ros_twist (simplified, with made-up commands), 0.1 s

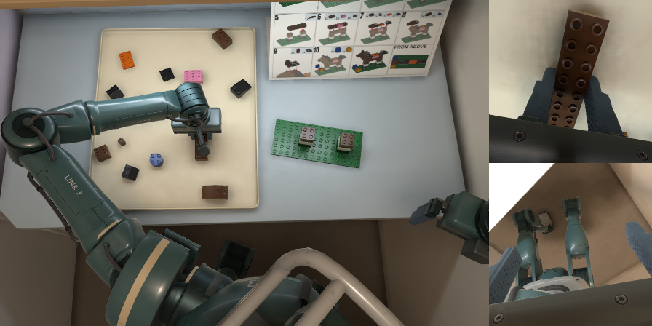R 316 -170 376, 0 0 -100, 0 -100 0, 110. L 382 342 22, 1 0 -100, -46 89 -1, 31. Base. Camera 112 84 1028, 24 12 -96, 45 -89 0

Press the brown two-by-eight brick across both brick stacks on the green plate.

right_twist: {linear: {x: 0.000, y: 0.000, z: 0.000}, angular: {x: 0.00, y: 0.00, z: 0.00}}
right_gripper: {position: 0.110}
left_twist: {linear: {x: 0.018, y: -0.036, z: 0.094}, angular: {x: 0.01, y: 0.01, z: 0.18}}
left_gripper: {position: 0.020}
cmd_vel: {linear: {x: 0.000, y: 0.000}, angular: {z: 0.00}}
